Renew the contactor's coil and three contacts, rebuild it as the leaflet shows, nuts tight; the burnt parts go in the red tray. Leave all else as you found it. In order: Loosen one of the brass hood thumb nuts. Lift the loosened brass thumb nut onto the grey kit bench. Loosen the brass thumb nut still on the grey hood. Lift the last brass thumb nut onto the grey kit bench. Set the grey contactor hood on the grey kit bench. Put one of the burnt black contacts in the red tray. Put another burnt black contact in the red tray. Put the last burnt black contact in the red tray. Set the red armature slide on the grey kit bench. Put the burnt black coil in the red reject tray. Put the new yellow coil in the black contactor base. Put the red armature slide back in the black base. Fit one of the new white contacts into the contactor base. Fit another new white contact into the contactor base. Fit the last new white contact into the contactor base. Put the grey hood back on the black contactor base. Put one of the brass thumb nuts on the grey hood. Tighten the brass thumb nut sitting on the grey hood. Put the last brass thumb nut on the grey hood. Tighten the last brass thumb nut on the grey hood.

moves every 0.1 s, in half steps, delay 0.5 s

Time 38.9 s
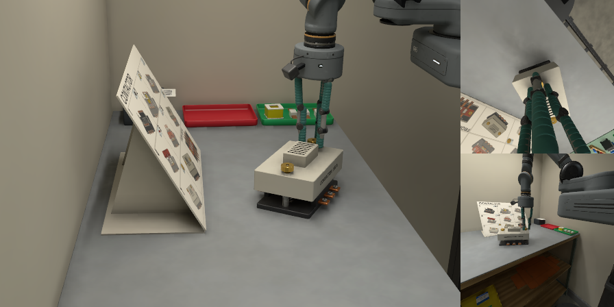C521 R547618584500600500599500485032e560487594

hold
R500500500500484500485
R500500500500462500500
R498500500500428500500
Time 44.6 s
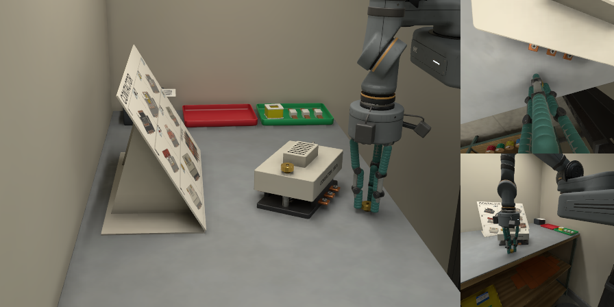C521 R571640549500600500449500586024e575508561

hold
R502490500500502500500e504494512
R502474500500506500500
R500452500500528500500
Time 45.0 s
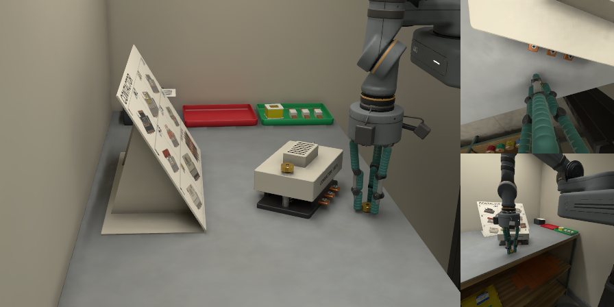C521 R571640549500600500449500586026e575508561

R498434502500562500500
R496422502502586500500
R494416500502594500500
R488416500500596500500
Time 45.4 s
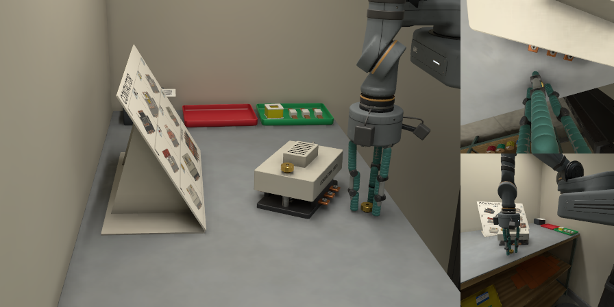C521 R571640549500600500449500586036e575508562

R480418500500600500500
R464432501502600498500
R442456499502598498500
R424478497502598500500
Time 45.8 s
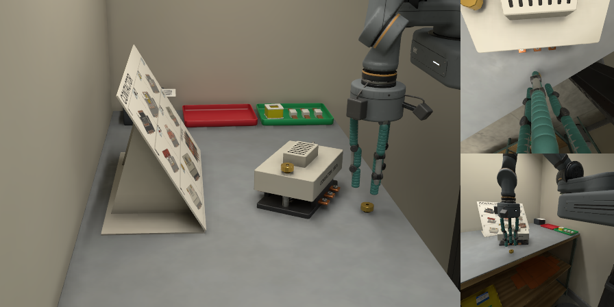C521 R571626549500600499487501599036e578497568

R414492500502598500500
R412500500500598500500
R412500500500598502500
R418504500500594502500
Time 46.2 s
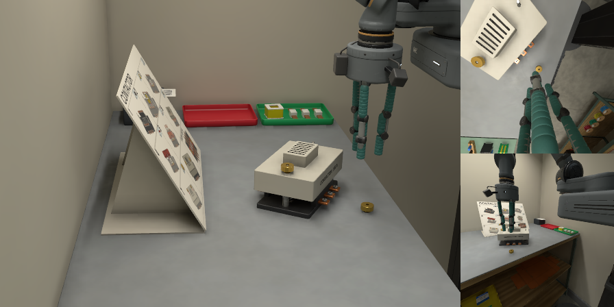C521 R566609549500600499557501582036e579486579

R422510500500588502500
R440518499500572502500
R466528499500550502500
R488526498500528502500
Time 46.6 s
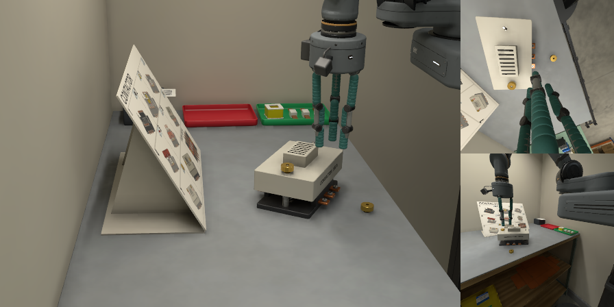C521 R548606549501600500597499523036e570487581

R498512500500512502500
R500502500
hold
hold
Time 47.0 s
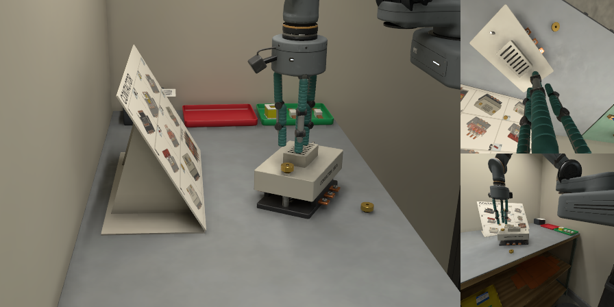C521 R532608550501600500591499459036e561492580

R500510500
R498522502
R498532502
R498536500
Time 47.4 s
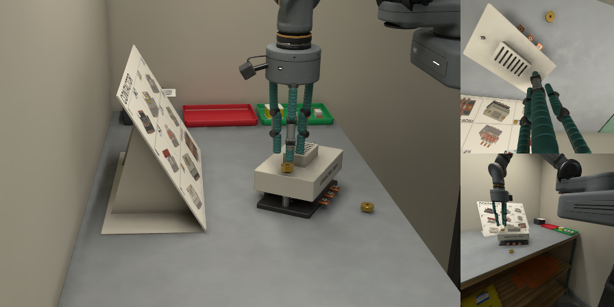C521 R531611549500600500585500447036e559494578

R500524500
R500508500
R500500500
hold
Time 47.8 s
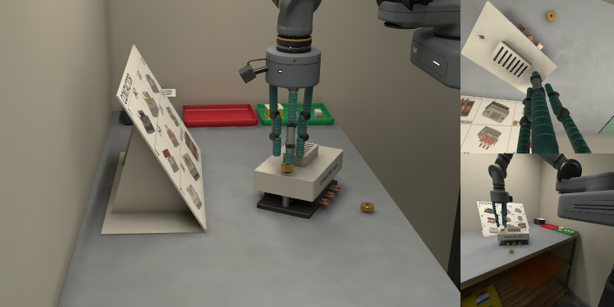C521 R531614550500600500585500448036e558496577

R500500500500498500481
R500500500500494500500
R500500500500486500500
R500500500500472500500
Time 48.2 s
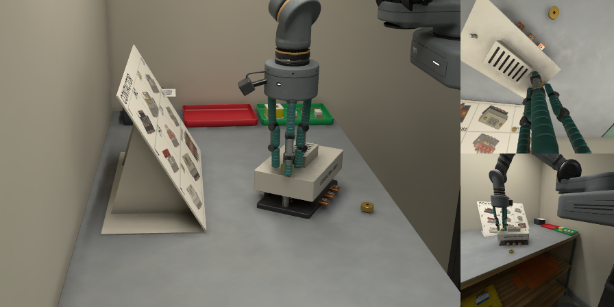C521 R530619550500600500585500448036e556499576

R500500500500456500500
R500500500500424500500
R500500500500396500492
R500500500500384500500
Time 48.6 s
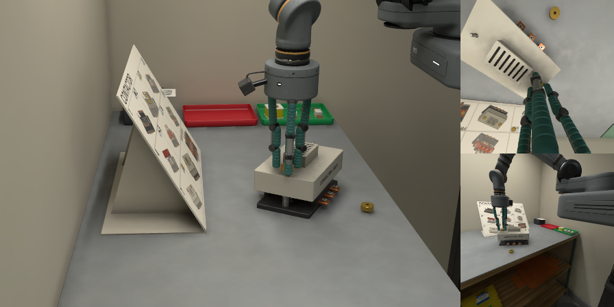C521 R530619550500600500586500449029e556499576

R500500500500382500500
R500500500500382500500
R500498500500380500500
R500498500500380500500
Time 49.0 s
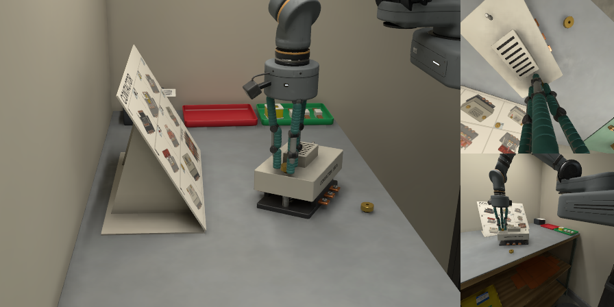C521 R530619550500600500599500483024e556499576

R500498500500380500500
R500498502500382500500
R500498502500382500500
R500498502500380500500
